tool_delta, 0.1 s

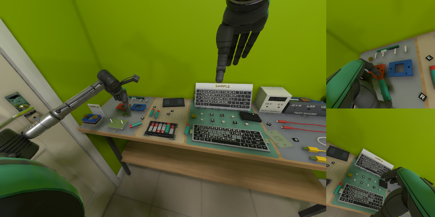R 140 111 296, 0 100 0, 45 0 89, 96, tips 15 -12 123, 21 106 124, 4 106 125, -13 107 122, -28 104 102. L -231 356 530, 3 100 3, 27 2 -96, 39, tips 15 -10 124, 15 -85 125, 6 -44 63, -10 -41 57, -22 -41 51. Base. Camera 449, -5 60 80, 100 9 0

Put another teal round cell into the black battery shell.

R500500500t500500500i500500500 L532541502499499518485t501486499i501515499m500500500r500498499l500499499 B500500500
